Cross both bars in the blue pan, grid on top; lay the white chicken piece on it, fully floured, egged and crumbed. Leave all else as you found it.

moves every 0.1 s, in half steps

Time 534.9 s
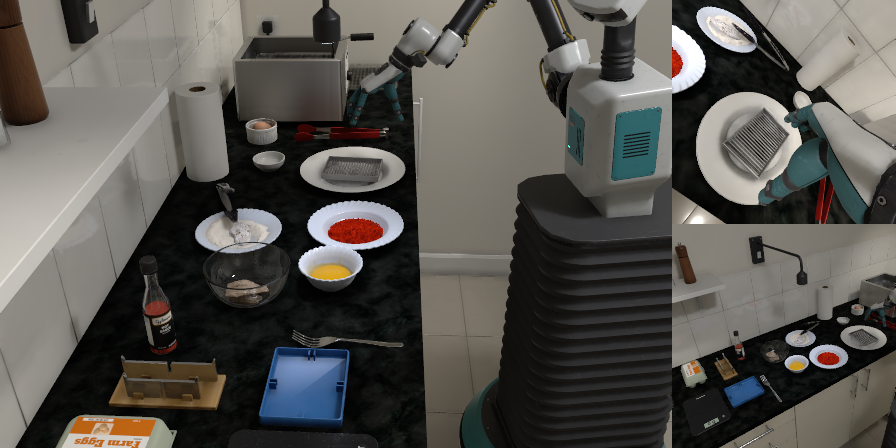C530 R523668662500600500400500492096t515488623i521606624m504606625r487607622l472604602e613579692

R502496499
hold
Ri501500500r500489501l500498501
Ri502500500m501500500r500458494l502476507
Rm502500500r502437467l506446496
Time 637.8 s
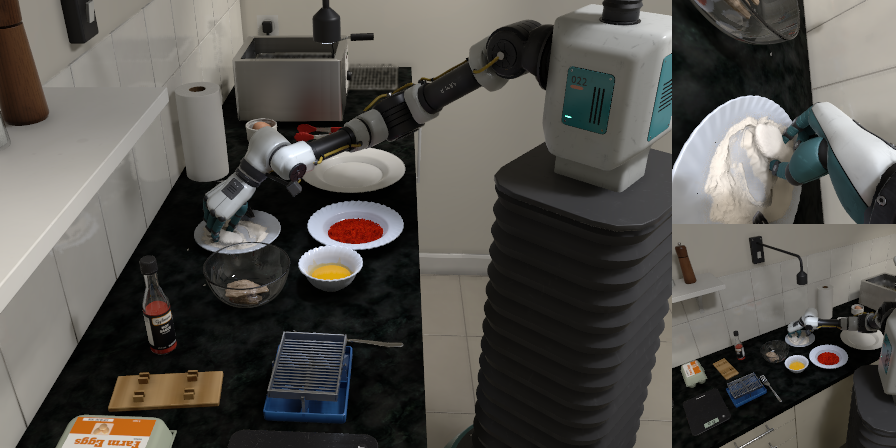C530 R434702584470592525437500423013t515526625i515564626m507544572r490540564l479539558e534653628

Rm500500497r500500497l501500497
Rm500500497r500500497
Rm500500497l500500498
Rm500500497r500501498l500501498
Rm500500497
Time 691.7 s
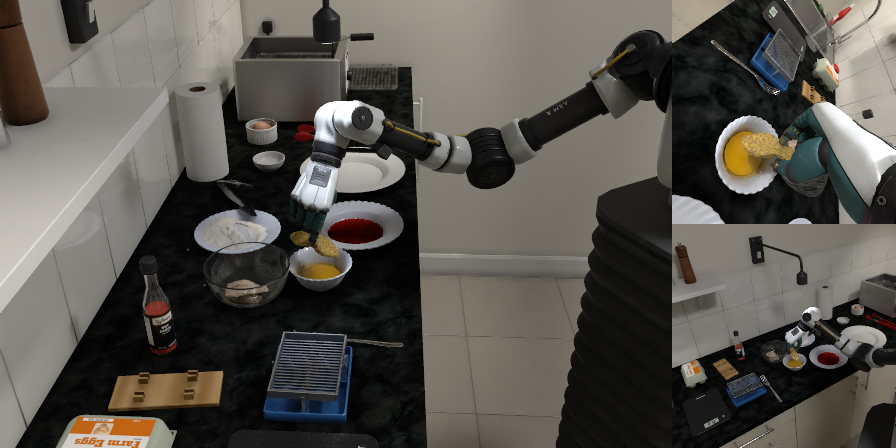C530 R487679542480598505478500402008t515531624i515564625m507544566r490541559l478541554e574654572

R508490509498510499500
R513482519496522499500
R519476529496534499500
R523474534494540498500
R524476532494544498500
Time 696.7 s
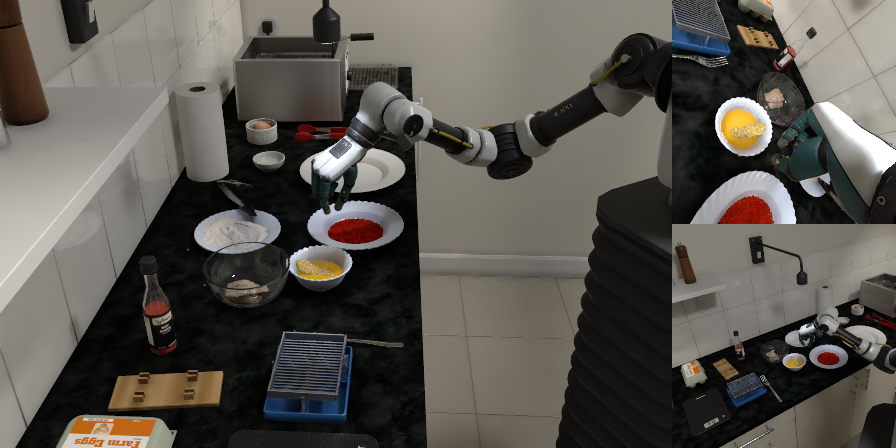C530 R496672557488599508416494446002t515534624i516560626m506543575r490540566l478539560e588660592

hold
hold
hold
hold
hold
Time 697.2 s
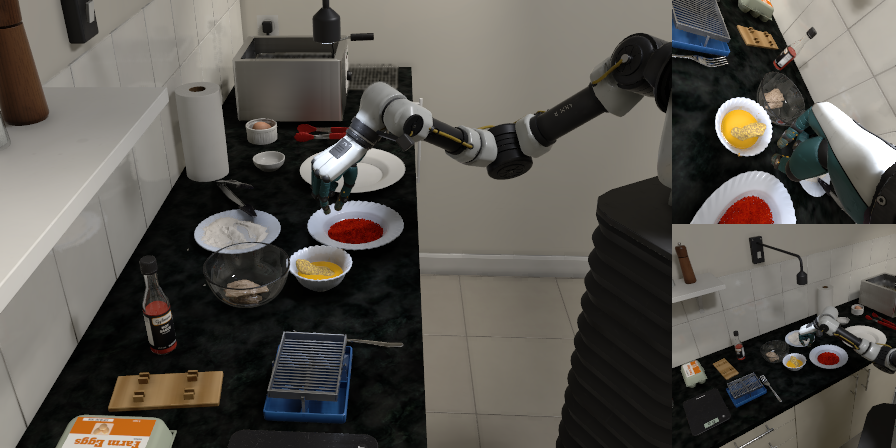C530 R496672557488599508416494446002t515534624i516560626m506543575r490540566l478539560e588660592

hold
hold
hold
hold
hold
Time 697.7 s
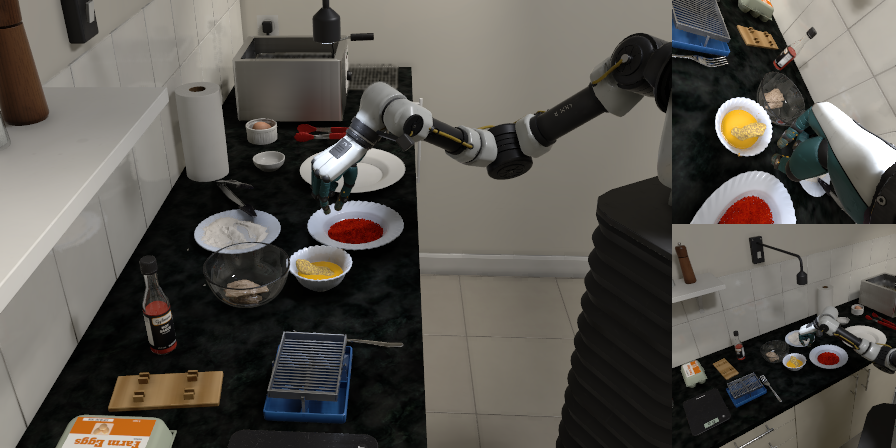C530 R496672557488599508416494446002t515534624i516560626m506543575r490540566l478539560e588660592

hold
hold
hold
hold
hold
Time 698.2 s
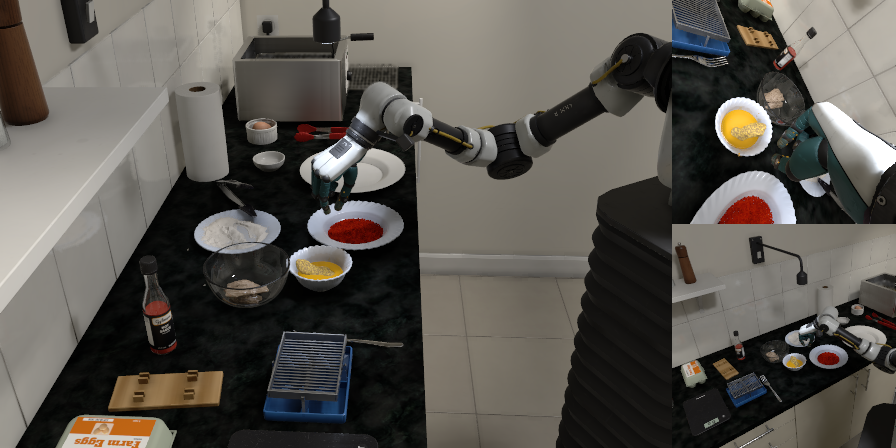C530 R496672557488599508416494446002t515534624i516560626m506543575r490540566l478539560e588660592

hold
hold
hold
hold
hold
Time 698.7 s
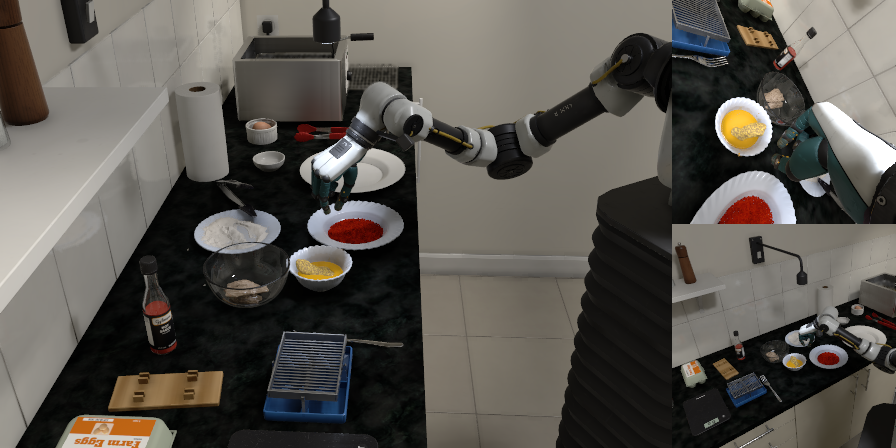C530 R496672557488599508416494446002t515534624i516560626m506543575r490540566l478539560e588660592

hold
hold
R498502491502490501500t500495500i499505500
R496508484503480503500t500484500i499516500
R492514477505468504500
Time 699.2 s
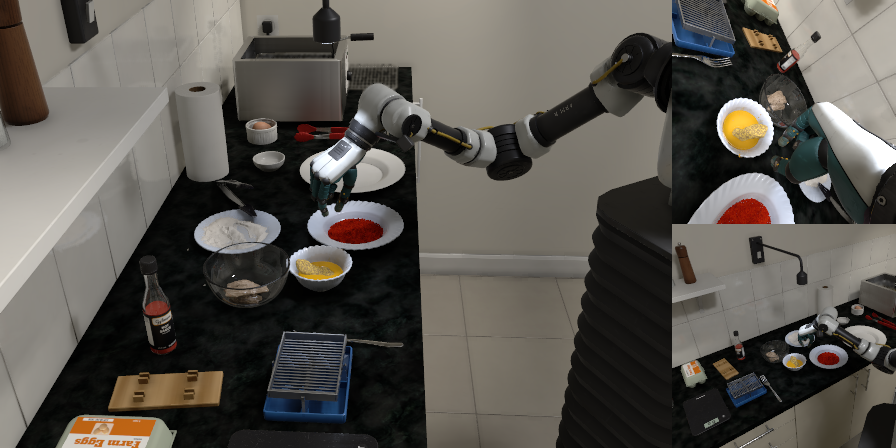C530 R495673556487599508420494441012t515528625i515566626m506543575r490540566l478539560e588660591

R490518472507460504500
R486518469507456504500
R486520469507456504500
R486522469507456504500
R488524471509456505500
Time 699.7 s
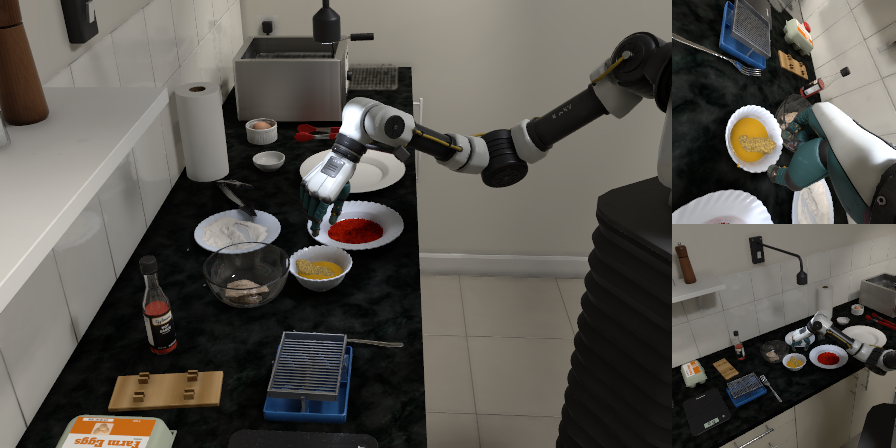C530 R491678549481598508446496416026t515518624i515575626m506543575r490540566l478539560e583660583

R489528474509458505500
R490530476507462504500
R493536483505470506500
R495538490503476505500
R497538497503484505500
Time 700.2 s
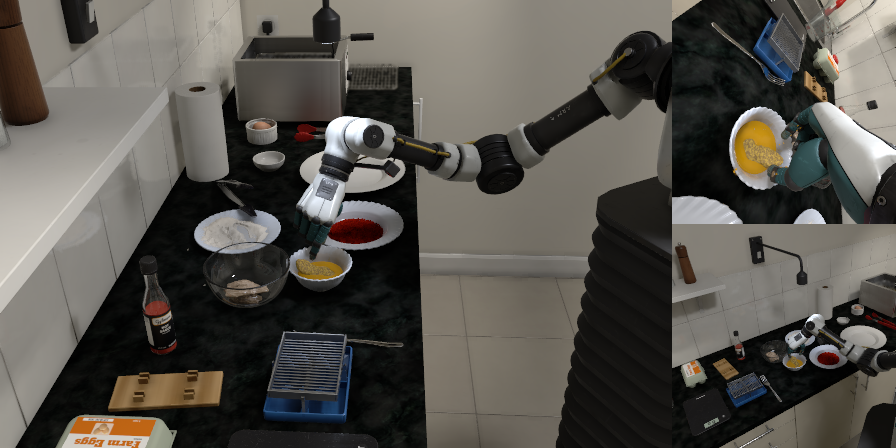C530 R488688544475597507474500403026t515518624i515576626m506543575r490540566l478539560e580660576

R499536498501490504500
R501532498499494502500
R502528499
R501522496
R501520496
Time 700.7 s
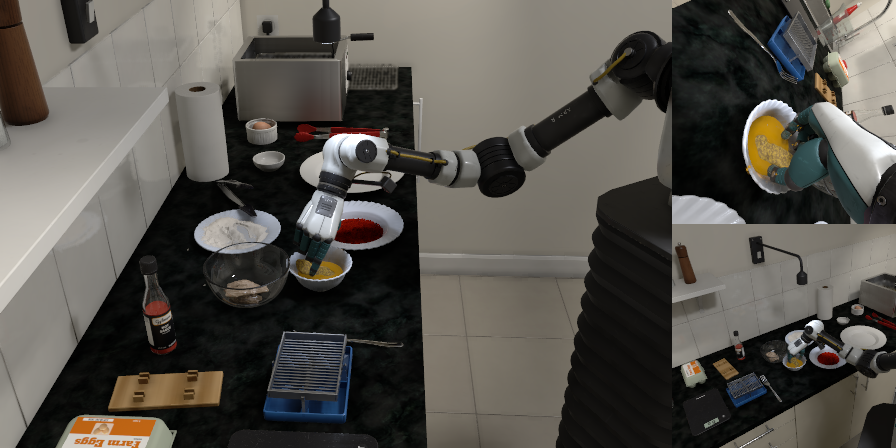C530 R487696544473596505479500402026t515518624i515576626m506543575r490540566l478539560e580661574

R500516494
R500512492
R501508490
R503504490
R502502494
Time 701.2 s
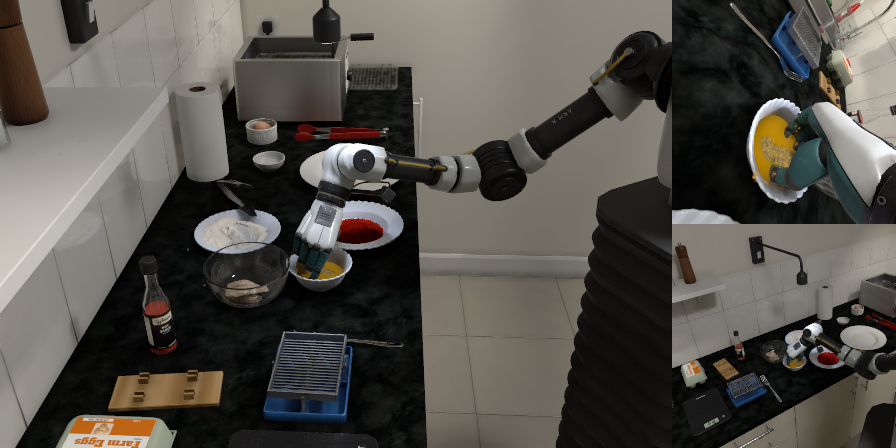C530 R487700542473596505479500402027t515518624i515576626m506543575r490540566l478539560e580661572

hold
hold
hold
Rt501501500
hold
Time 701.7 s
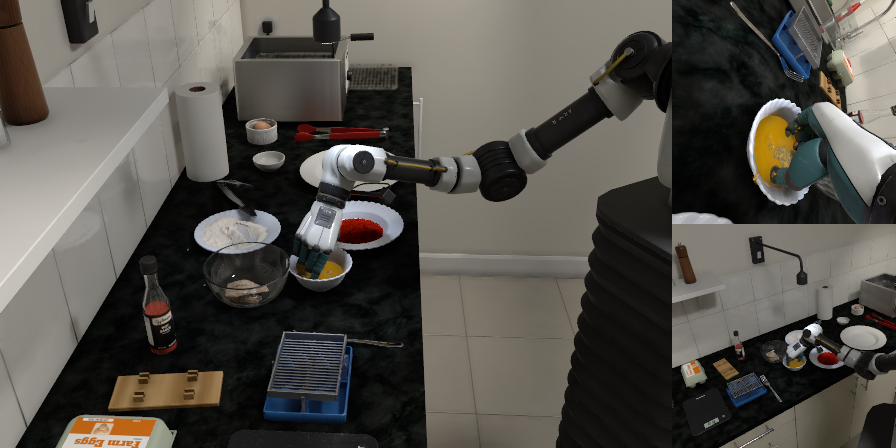C530 R486700542473596505479500402026t515518624i515576626m506543575r490540566l478539560e580661571

hold
hold
hold
hold
hold
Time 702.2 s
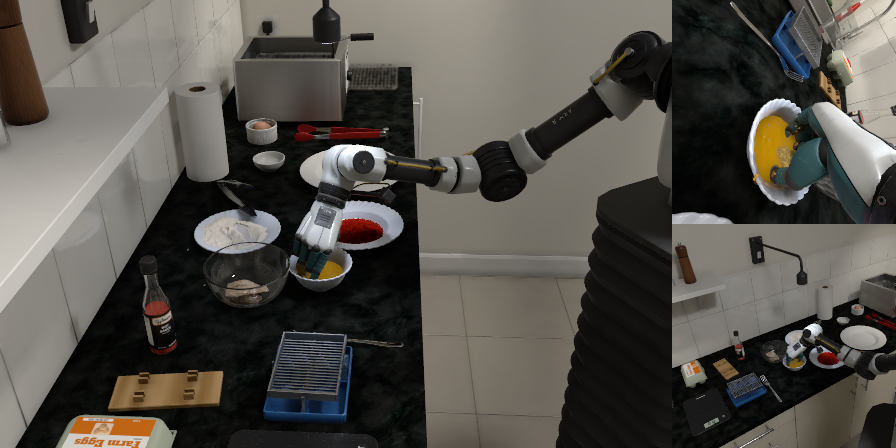C530 R486700542473596505479500402026t515518624i515576626m506543575r490540566l478539560e580661571

hold
hold
hold
hold
R505496497502500501500t500505500i500493499
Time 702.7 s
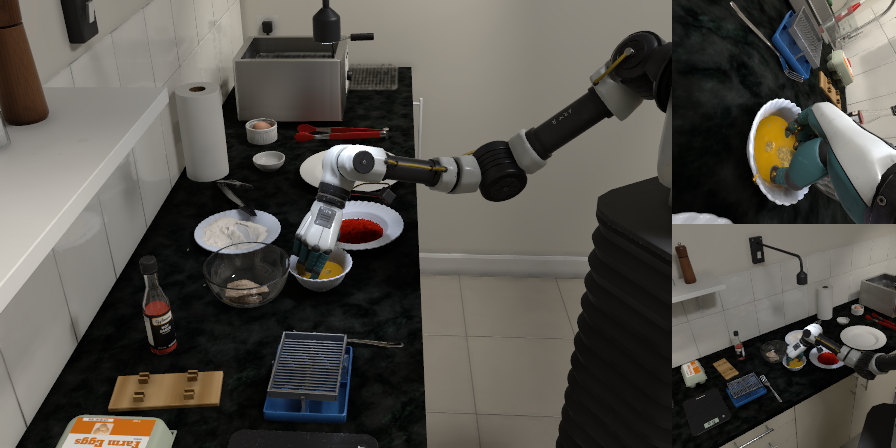C530 R486700542473596505479500402026t515518624i515576626m506543575r490540566l478539560e580661571

R507498498t500512500i500486500
Rt500512500
R507500498t500511500i500494500
Rt501506500i501493499
Rt502505499i502490498m500500499r500500499l501500499
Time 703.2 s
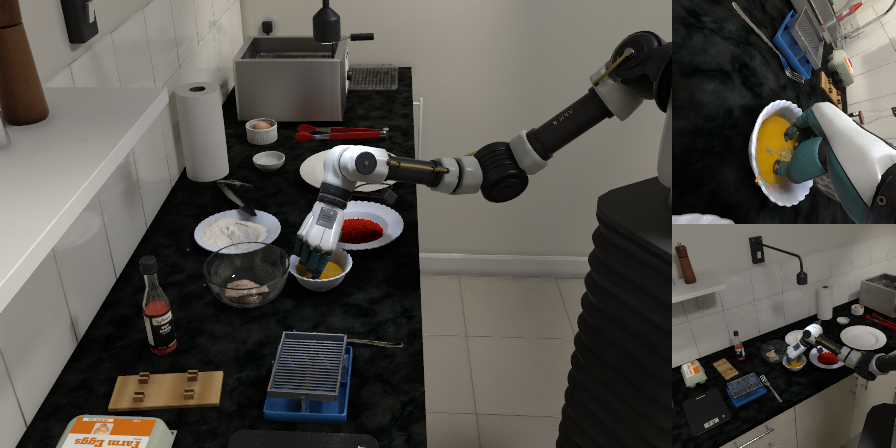C530 R487700542473596506479500402012t514527625i515566626m506543575r490540566l478539560e581662571

R504500499t502508497i502487497m500500497r500500497l501500497
hold
Rt501508498m500500497r500500497l500500497
Rm500500497r500500497
Rm500500497r500500497l500500498
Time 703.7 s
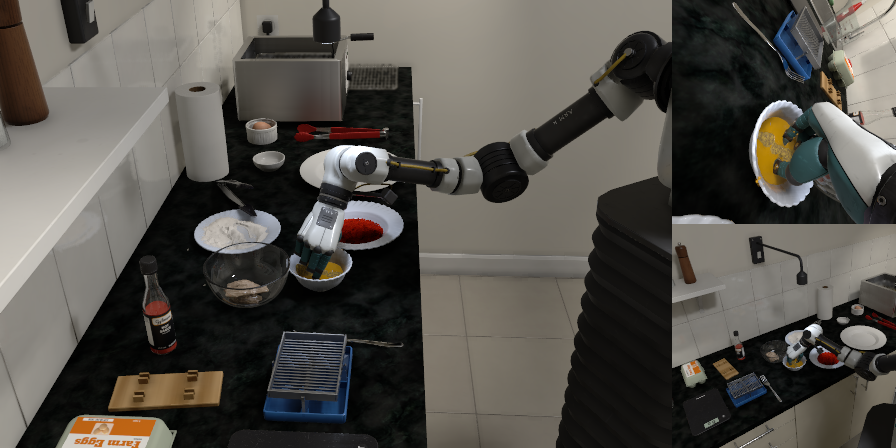C530 R487700542473596506479500402009t514528624i515561626m507544570r490540562l479539556e581662571

Rm500500497r500501498l500501498
R504498499m500500497r500501498
R504490499l500501499
R504480499r500501499
R502470499
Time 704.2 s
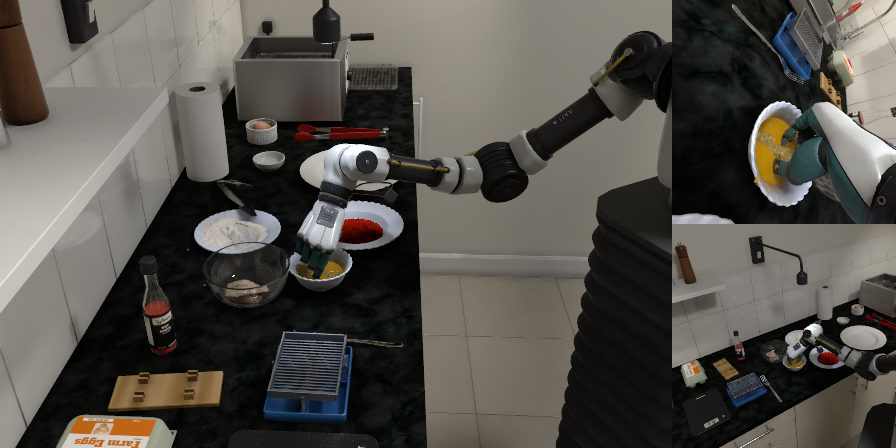C530 R488699542473596506479500402008t514529624i515560626m507544567r490541559l478541554e581662572

R502462499500502500500
R502456501499504498500t501504499
R502452501499504496500i500499500
R502454501499506496500t500496501i499505501m499500508r500499507l501498506
R502468499499504496500t500501500i500501500m500500506r500499506l501499505
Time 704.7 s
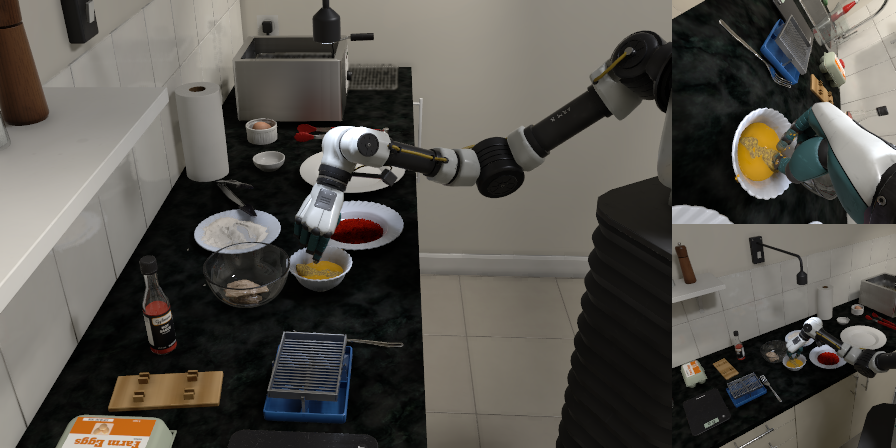C530 R487690542476597506476500403000t515534623i516555624m506543569r490541561l479540555e579660572

Rt500499501i499505501m500500506r500499505l500499504
Rt500501500i500500501m500500501
R502496499t500503500i500498500m500500498r500500498l500500498
Rt500500501i500502501m500500501r500500501l500500501
Rl500500501
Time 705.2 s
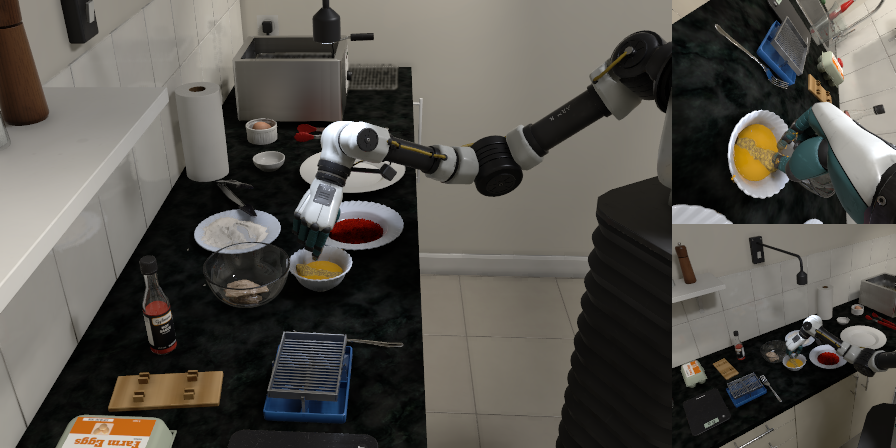C530 R487688542477597506475500403000t515535624i516556625m506543573r491540564l479539558e578659572

hold
hold
hold
hold
hold
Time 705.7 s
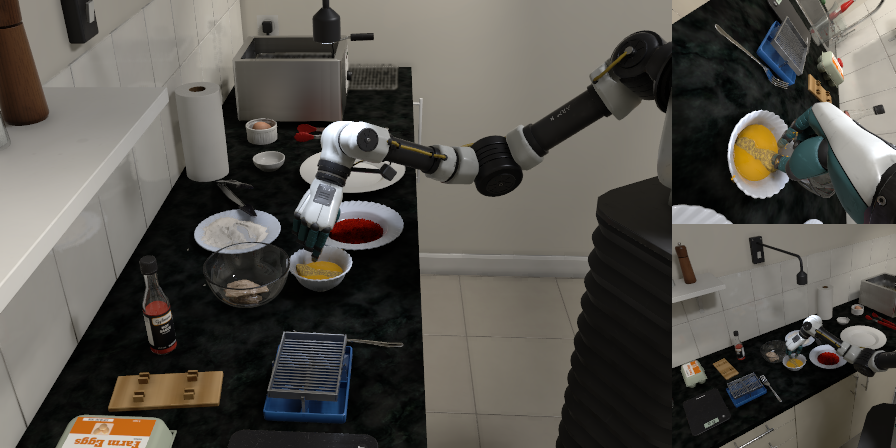C530 R487688542477597506475500403002t515534625i516560626m506543575r491540566l478539560e578659572

hold
hold
hold
hold
hold
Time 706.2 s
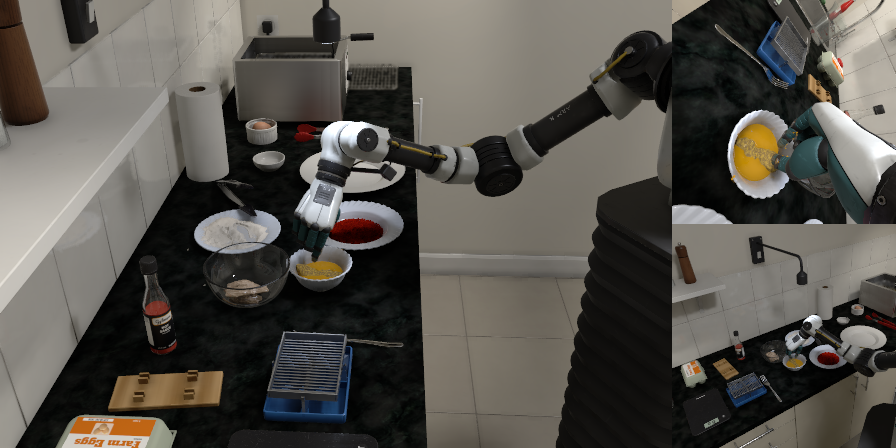C530 R487688542477597506475500403002t515534625i516560626m506543575r491540566l478539560e578659572

hold
hold
hold
hold
hold
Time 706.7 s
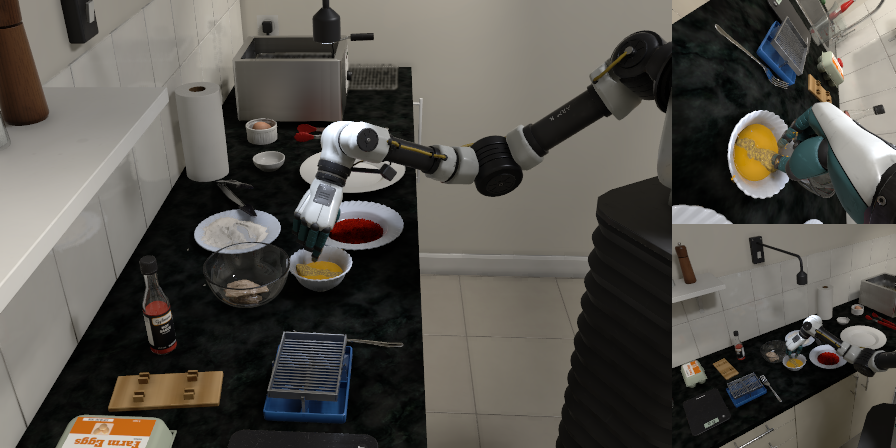C530 R487688542477597506475500403002t515534625i516560626m506543575r491540566l478539560e578659572

hold
hold
hold
hold
hold
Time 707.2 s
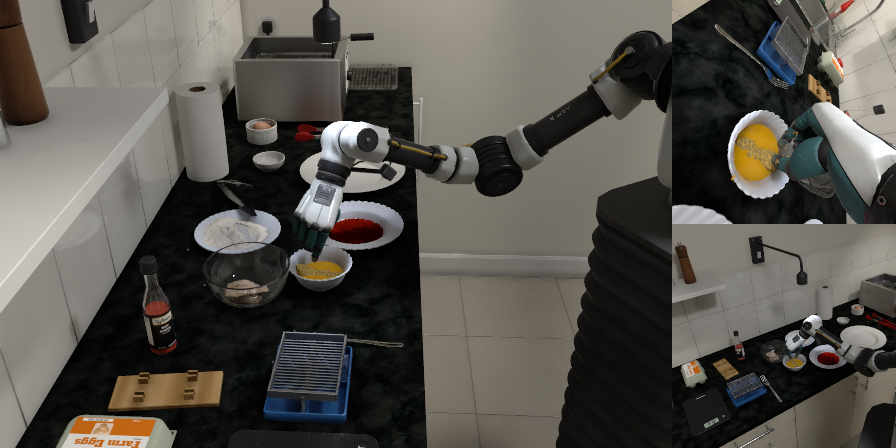C530 R487688542477597506475500403002t515534625i516560626m506543575r491540566l478539560e578659572

hold
hold
hold
hold
hold
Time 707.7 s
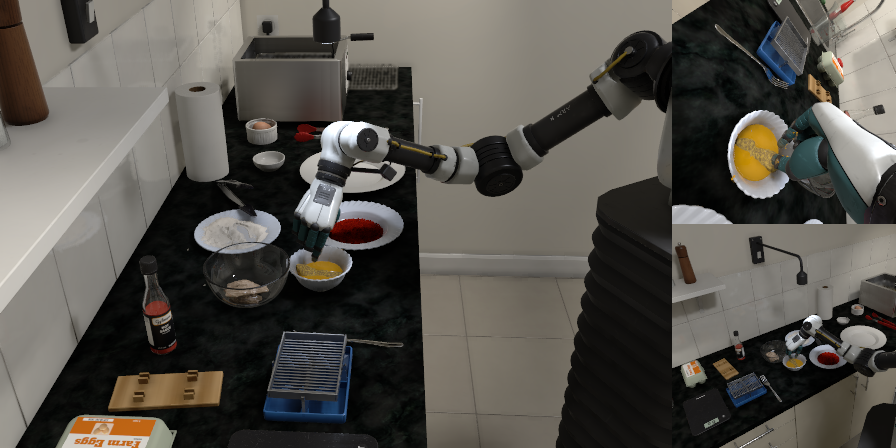C530 R487688542477597506475500403002t515534625i516560626m506543575r491540566l478539560e578659572

hold
hold
hold
hold
hold
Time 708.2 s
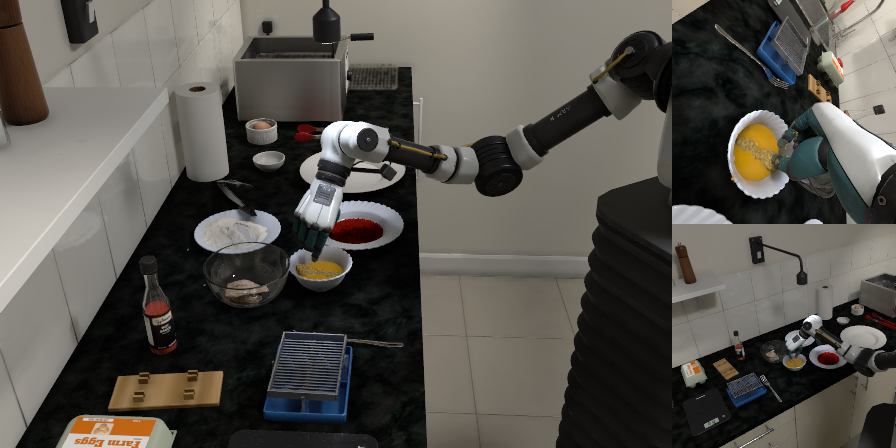C530 R487688542477597506475500403002t515534625i516560626m506543575r491540566l478539560e578659572

hold
hold
hold
hold
hold
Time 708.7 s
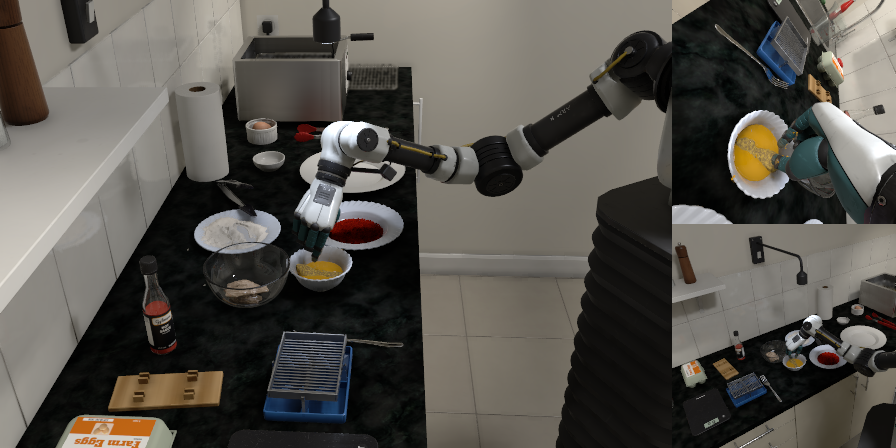C530 R487688542477597506475500403002t515534625i516560626m506543575r491540566l478539560e578659572

hold
hold
hold
hold
hold
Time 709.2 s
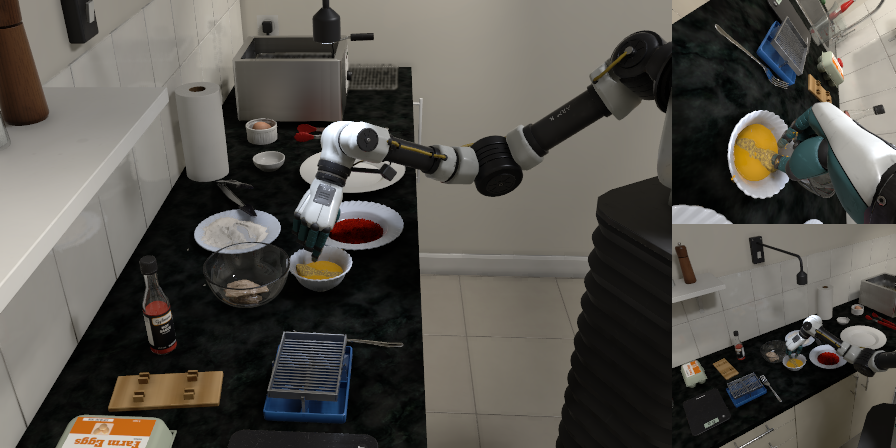C530 R487688542477597506475500403002t515534625i516560626m506543575r491540566l478539560e578659572

hold
hold
hold
hold
hold
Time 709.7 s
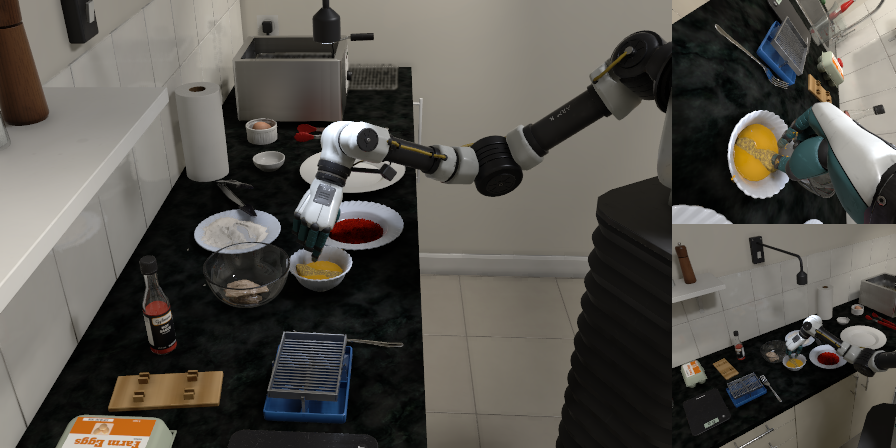C530 R487688542477597506475500403002t515534625i516560626m506543575r491540566l478539560e578659572

hold
hold
hold
hold
hold
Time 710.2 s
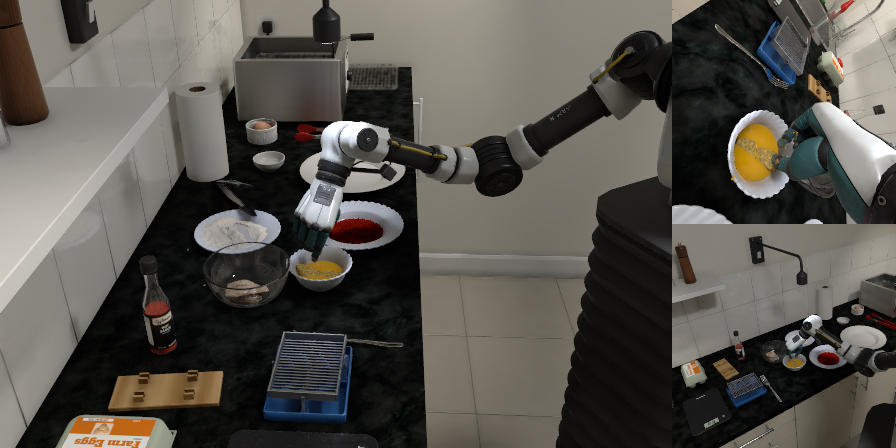C530 R487688542477597506475500403002t515534625i516560626m506543575r491540566l478539560e578659572

R502498499t500489500i499511500
R502502499t500484500i499516500
R502506499500498500500
R502508501
R502510501500498500500
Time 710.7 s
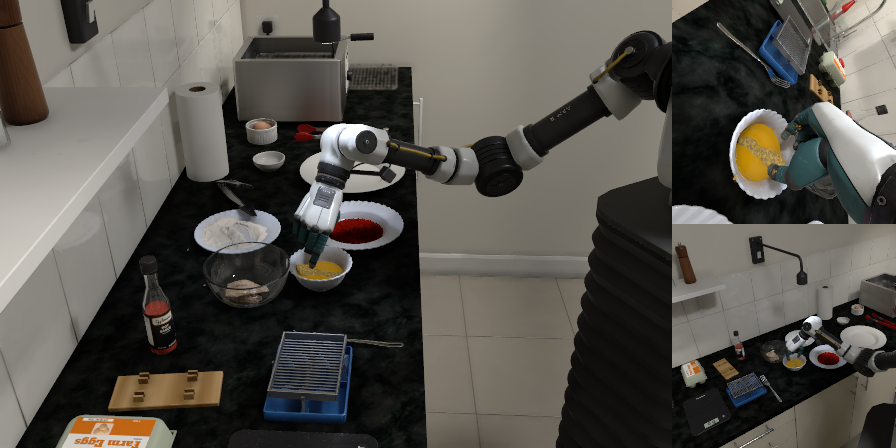C530 R487690542477597506476500403025t515519625i515575626m506543575r491540566l478539560e578659572

R502510501499498502500
R502510499
R502510499500498500500
R502510499500498500500
R502510499
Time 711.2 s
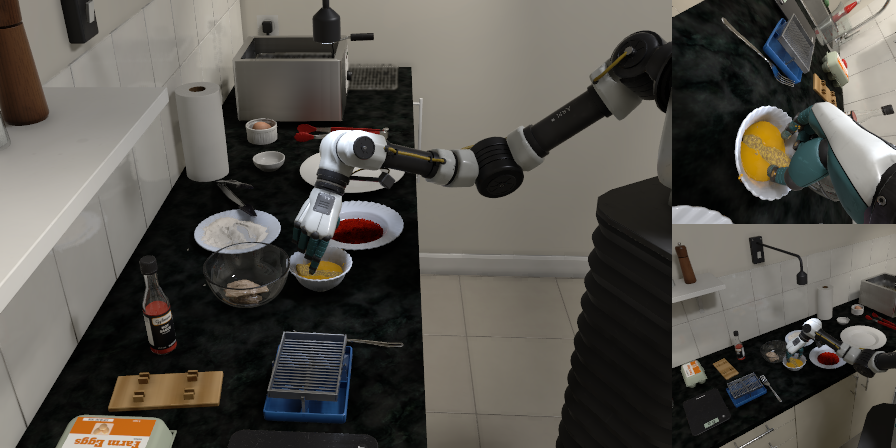C530 R487693542477597505478500402026t515518625i515575626m506543575r491540566l478539560e578660572

R502514501500498500500
R502516501
R502518499
R502518499
R502516499
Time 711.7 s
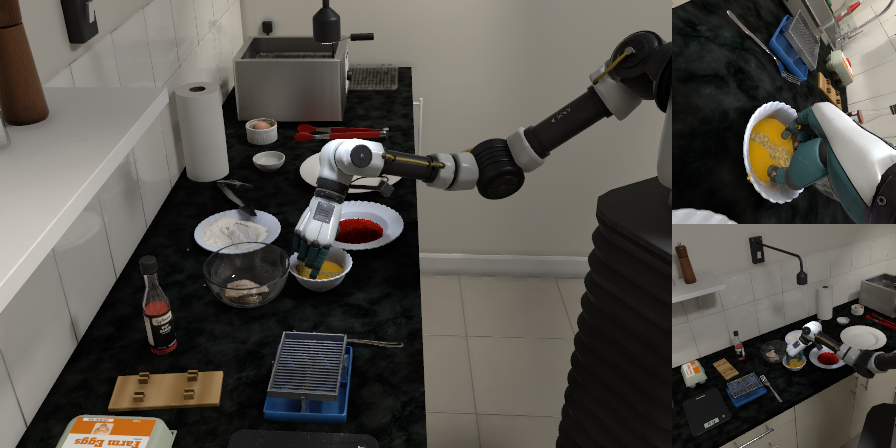C530 R487698542477597505479500402026t515518625i515575626m506543575r491540566l478539560e579660571

R502512499
R502506499
hold
hold
hold
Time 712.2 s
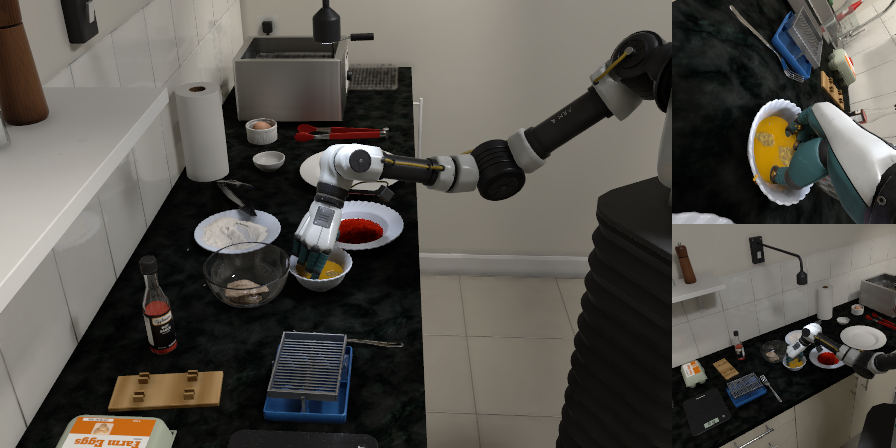C530 R487700542477597505479500402026t515518625i515575626m506543575r491540566l478539560e579660571

R502498501t500502500i500497500
R502500501t500507499i500493499m500500498r500500498l501500499
R504502501t500507499i500492499m500500497r500500497l501500497
R502502499499500502500t501506499i501493499m500500497
Rt501505499m500500497r500500497l500500497
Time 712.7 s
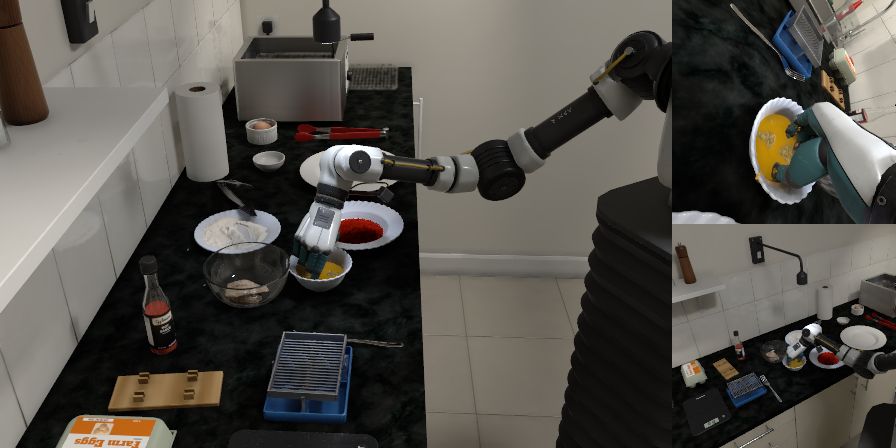C530 R487701542476597505479500402017t515524624i515569625m507543572r491540564l479539557e579661571

Rm500500497r499500497
R504498499t500504500i500496499m500500497l500501498
Rt500504500m500500497r500501498
Ri500496499l500501499
Rm500501499l500501499
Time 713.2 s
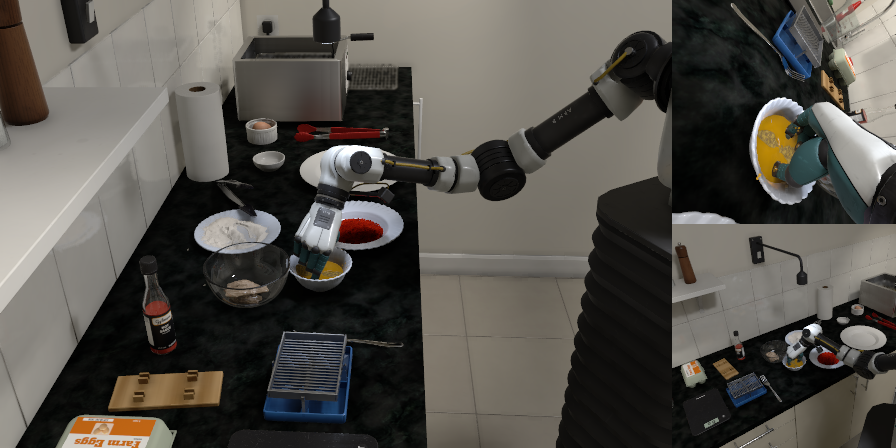C530 R487701542476597505479500402015t515525624i515568625m507543567r490541560l479540555e579661571

Rt500503500i500497500
Rt500502500i500498500m500500501l501500501
Ri500498500m500500502r500500501
Rm500500503r500500502l500499502
Rt501503499i501496499l500499502
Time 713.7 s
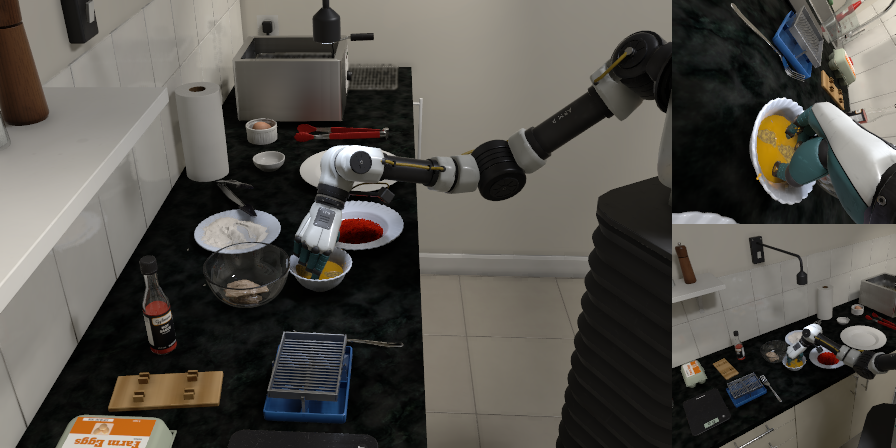C530 R487701542476597505479500402016t514526624i515569625m507544569r490541561l479540555e579661571

R502498499498500501500t501505499i501494499m500500501l500500501
R502498499496500501500m500500499r499500499l500500499
R502498499496500501500m500500498r499501498l500501498
R502498499496500501500m500500498
Rm500500498r500501498
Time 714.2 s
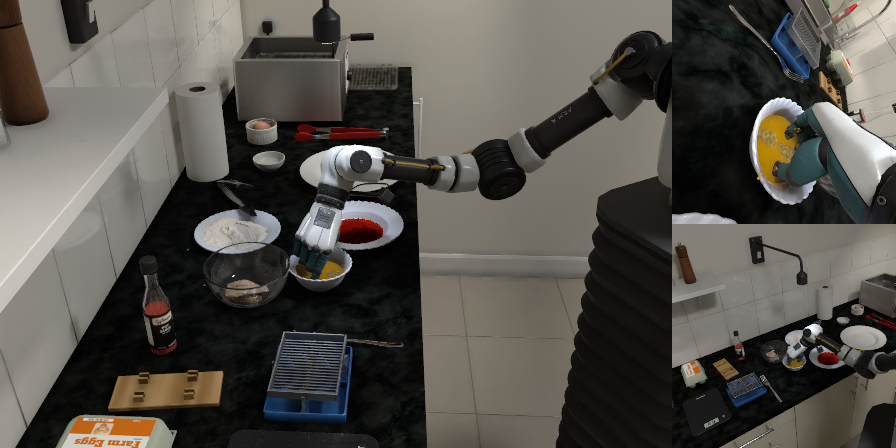C530 R487701542476597502479497402014t515526624i515567625m507544568r490542560l478541555e580661572

Rt501505499l501500499
Ri500495499
hold
hold
hold
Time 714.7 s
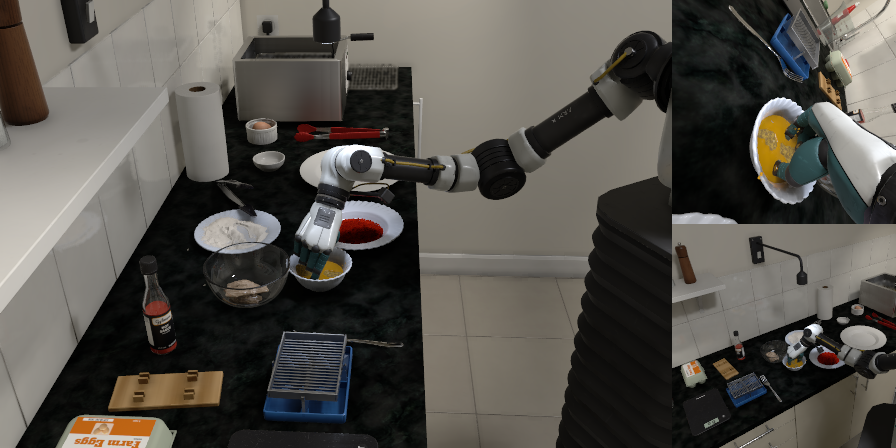C530 R487701542476597502479497402013t515527624i515566625m507544566r490542559l479541554e580661572

R503490497502500501500
R503482497
R503472497502500501500
R502468499504500499500
R502462499
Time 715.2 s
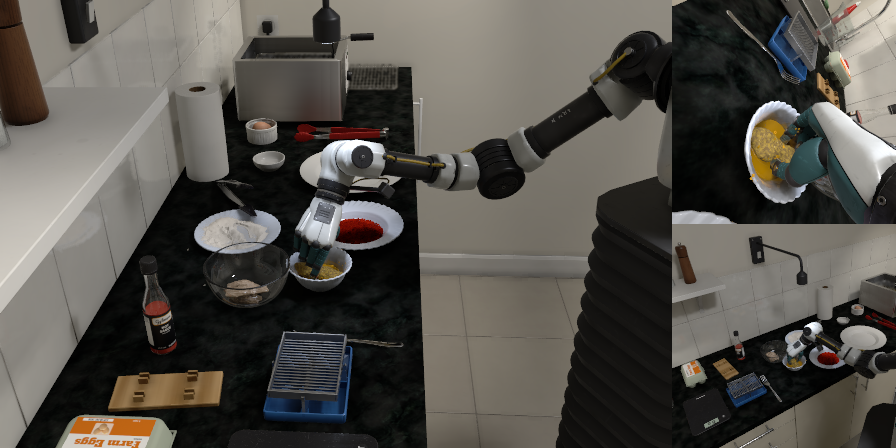C530 R487698542476597504479499402013t515527624i515566625m507544566r490542559l479541554e579660572

R505460497502502499500
R504452499501506496500
R504444499499508496500
R504446499499510496500
R504456499
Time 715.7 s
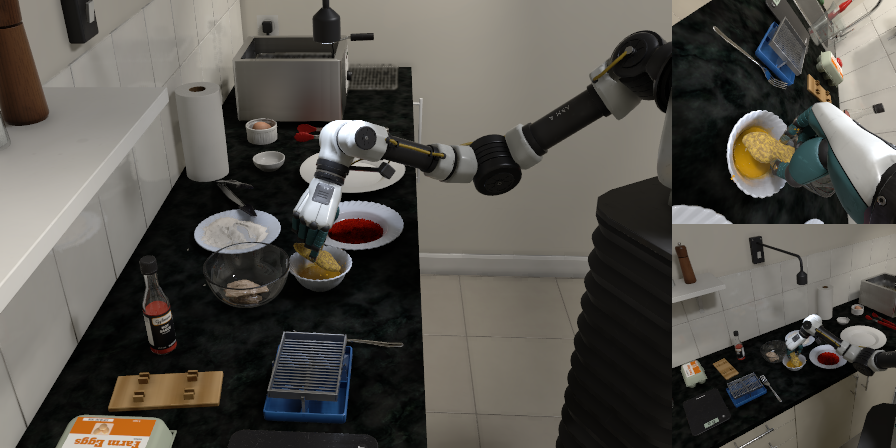C530 R487687542479598506474500403012t515528624i515566625m507544566r490542559l479541554e577658572

R504474499501504498500
R502486501
hold
R502496499
hold
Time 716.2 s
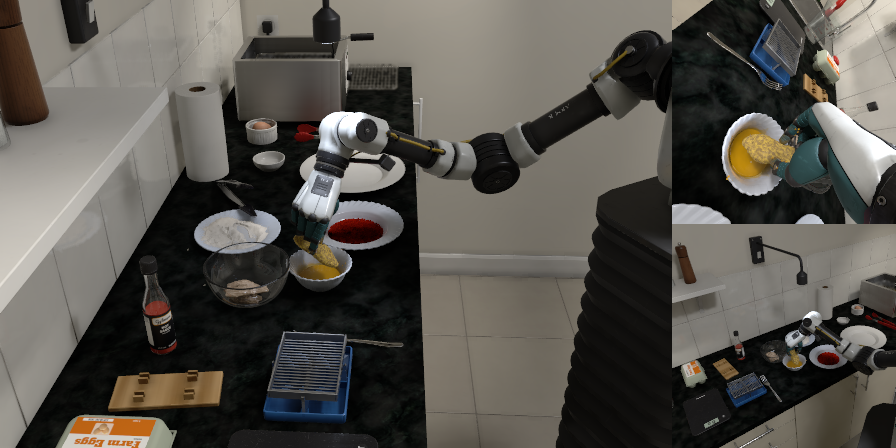C530 R487684542480598506472500404012t515528624i515566625m507544566r490542559l479541554e577657572

hold
hold
hold
hold
Ri501496499
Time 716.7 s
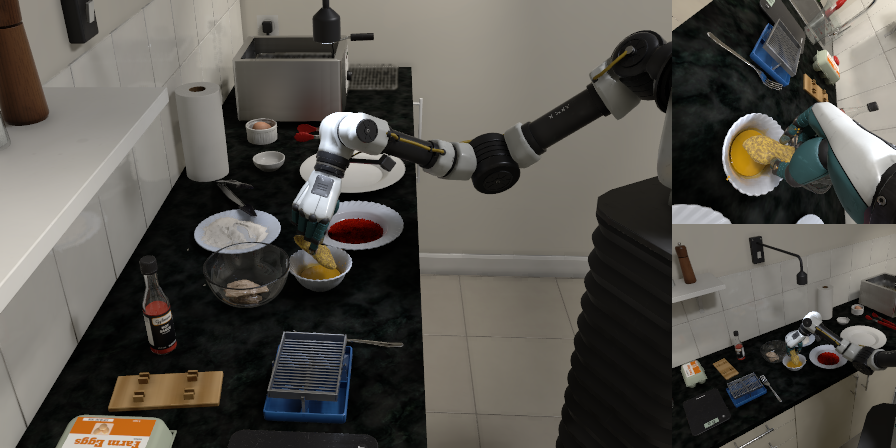C530 R487684542480598506472500404011t515528624i515565625m507544566r490542559l479541554e577657572

hold
hold
R504486501497508497500
R505476504496518493500
R506472508495532490500
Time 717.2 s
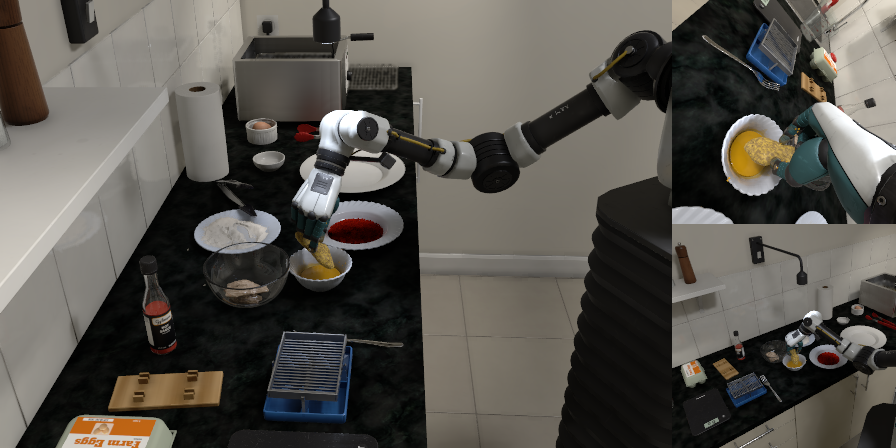C530 R488682542482598506467500406011t515528624i516565625m507544566r490542559l479541554e577657573

R508476509492540491500
R511482512490546493500
R512486516489548495500
R515490519490548497500
R514492521492548500500
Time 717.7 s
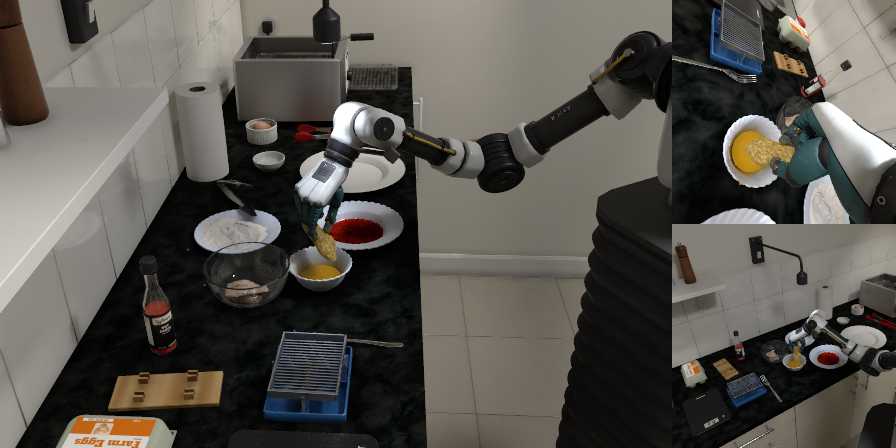C530 R490679546490599503434496425011t515528624i516565625m507544566r490542559l479541554e582660579

R514492521492548500500
R516490522490548497500
R518490524490548497500
R519490527490548497500
R520492531490550497500
